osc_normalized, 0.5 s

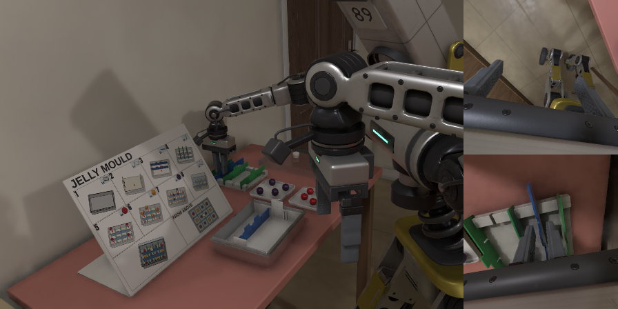R 434 -560 44, 0 0 -100, 77 -64 0, 18. L 289 281 315, 0 0 -100, 0 -100 0, 110. Base. Camera 441 780 647, -3 -92 -38, -99 7 -8

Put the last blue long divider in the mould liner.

[0.000, 0.000, -0.027, 0.000, 0.000, 0.000, 1.00, 0.000, 0.000, 0.000, 0.000, 0.000, 0.000, -1.00, 0.000, 0.000, 0.000]
